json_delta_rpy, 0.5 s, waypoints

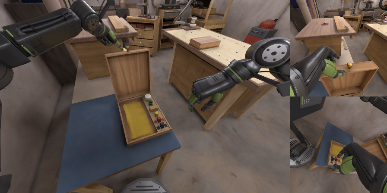R 342 -197 273, 0 0 -100, 0 100 0, 15, tips 15 26 124, 15 68 125, 7 44 74, -10 40 66, -21 39 59. L 696 124 369, 31 -49 -81, -88 -47 -6, 30, tips 15 -17 126, 15 -80 128, 6 -44 88, -10 -39 73, -21 -38 63. Base. Camera 105 -3 579, 70 -1 -71, -2 -100 0

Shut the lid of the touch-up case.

{"right": {"position": {"x": 0.0, "y": 0.1, "z": 0.0}, "thumb": {"thumb_x": 0.0, "thumb_y": 0.1, "thumb_z": 0.0}, "index": {"index_x": -0.5, "index_y": -0.1, "index_z": 0.0}, "middle": {"middle_x": -0.1, "middle_y": 0.1, "middle_z": 0.3}, "ring": {"ring_x": -0.1, "ring_y": 0.1, "ring_z": 0.0}, "little": {"little_x": 0.3, "little_y": -0.1, "little_z": 0.1}}, "left": {"position": {"x": 0.0, "y": -0.1, "z": 0.1}, "grip": 1.00, "thumb": {"thumb_x": 0.0, "thumb_y": 29.0, "thumb_z": -3.0}, "index": {"index_x": 5.4, "index_y": -26.3, "index_z": -3.1}, "middle": {"middle_x": -2.1, "middle_y": -62.3, "middle_z": 37.5}, "ring": {"ring_x": -2.7, "ring_y": -65.9, "ring_z": 48.8}, "little": {"little_x": -6.6, "little_y": -62.5, "little_z": 41.3}}}
